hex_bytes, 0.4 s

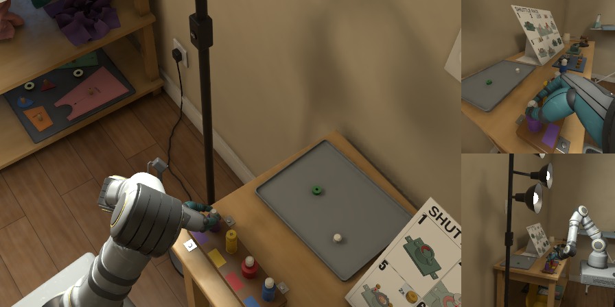R -37 1132 621, 51 69 51, 71 0 -71, 4, tips 15 28 104, 13 50 105, 6 38 53. Base. Camera 1214, 0 83 56, 100 0 0

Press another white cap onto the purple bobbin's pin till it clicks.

7D280082C800800800FFF7F38187FD800800800800800800800800800
